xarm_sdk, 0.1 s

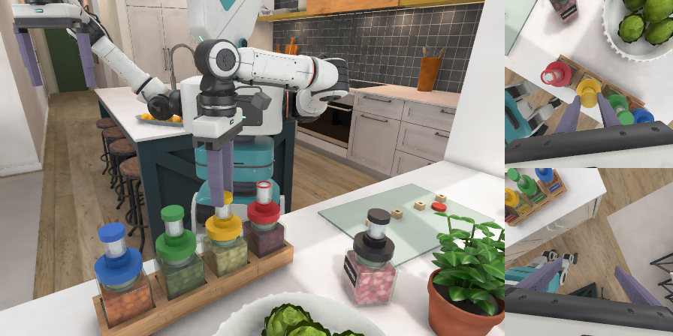R 340 -378 408, 0 0 -100, 0 -100 0, 128. L 532 40 212, 1 0 -100, 98 -22 1, 40. Base. Camera 1066 142 500, -92 -7 -39, -8 100 0
right.set_servo_cartesian([340.4, -378.0, 408.2, -180.0, 0.0, 0.0])
right.set_gripper_position(850)
left.set_servo_cartesian([531.9, 39.7, 212.3, 179.6, 0.1, 77.4])
left.set_gripper_position(264)
base.move(0.0, 0.0, 0.0)

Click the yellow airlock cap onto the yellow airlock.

right.set_servo_cartesian([341.5, -377.9, 408.5, -180.0, 0.0, 0.0])
left.set_servo_cartesian([531.9, 39.7, 211.2, 179.9, 0.2, 77.4])
left.set_gripper_position(357)
